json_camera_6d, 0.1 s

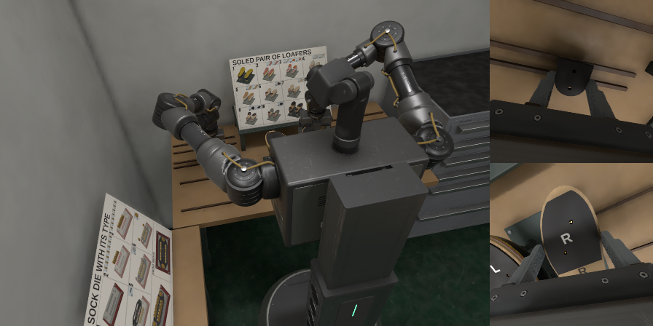R 274 -116 1370, 8 57 82, 100 -4 -7, 90. L -136 -39 1514, 7 71 70, 98 -17 7, 48. Base. Camera 1057, -7 -71 -70
{"right": {"position": [0.274, -0.116, 1.370], "rotation": [0.010, -0.819, 0.574, 0.997, -0.036, -0.068], "gripper": 0.090}, "left": {"position": [-0.136, -0.039, 1.514], "rotation": [-0.167, -0.685, 0.710, 0.984, -0.166, 0.071], "gripper": 0.048}, "base": [0.000, 0.000, 0.000]}

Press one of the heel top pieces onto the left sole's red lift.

{"right": {"position": [0.274, -0.115, 1.370], "rotation": [0.008, -0.817, 0.576, 0.997, -0.037, -0.066], "gripper": 0.096}, "left": {"position": [-0.108, -0.049, 1.476], "rotation": [-0.165, -0.680, 0.714, 0.984, -0.167, 0.069], "gripper": 0.039}, "base": [0.000, 0.000, 0.000]}
